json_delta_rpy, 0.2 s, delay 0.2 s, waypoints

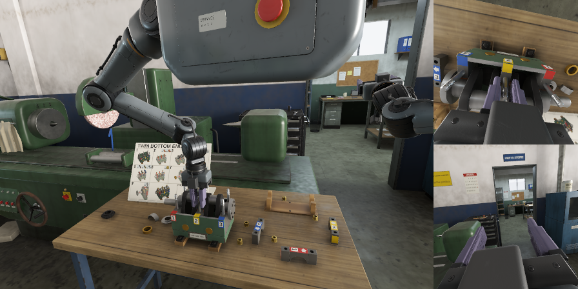R 535 -207 1333, 97 16 19, 14 -98 10, 80. L 149 286 948, 0 0 -100, -24 97 0, 21. Base. Camera -423 -169 1370, 81 52 -28, 52 -85 -5

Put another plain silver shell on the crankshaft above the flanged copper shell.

{"right": {"rotation": {"roll": -0.4, "pitch": 0.2, "yaw": -0.1}}, "left": {"position": {"x": 0.0, "y": 0.0, "z": 15.0}, "rotation": {"roll": 0.1, "pitch": 0.3, "yaw": 0.7}, "grip": 0.34}}
